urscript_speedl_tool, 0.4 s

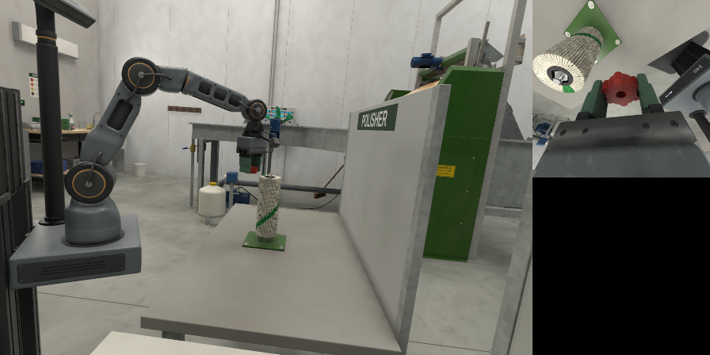R -43 141 986, 0 100 1, -54 0 -84, 47. Base. Camera 1184, 1 17 99, 100 -7 0

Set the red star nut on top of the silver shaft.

speedl(in_tool([0.004, -0.195, -0.052, -0.02, 0.00, -0.17]), a=5)
rq_move(152)
set_base([0.000, 0.000, 0.000])
